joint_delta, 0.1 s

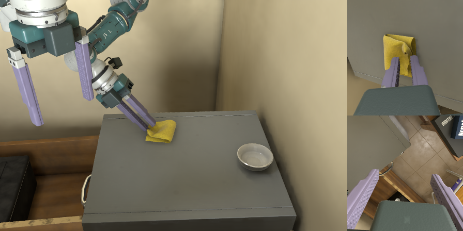R joints 80 20 -75 93 81 -102 71, 346 -62 263, 0 0 -100, 0 -100 0, 80. L joints 15 34 -81 108 -15 -94 26, 250 194 30, 51 37 -78, -63 -46 -63, 16. Torso joints 605. Camera 779 -277 570, -55 59 -59, 73 68 0

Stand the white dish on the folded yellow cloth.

R500499500499500500500500 L520552545590616499445540
